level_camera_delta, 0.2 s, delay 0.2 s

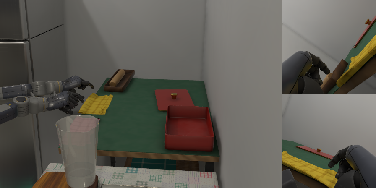R -287 566 1476, 62 63 47, 70 -71 3, 37, tips 15 11 124, 15 84 125, 6 44 74, -10 40 66, -21 39 60. L -267 566 1677, 58 61 54, -69 72 -7, 37, tips 15 -11 124, 15 -82 125, 6 -43 74, -10 -40 66, -21 -39 59. Base. Camera 590, 0 32 95, 100 0 0

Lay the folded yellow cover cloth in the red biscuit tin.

R524512500500500500492t500505500i500492500m500500500r500500500l500500500 L523512501500500500492t500494500i500508500m500500500r500500500l500500499 B500500500
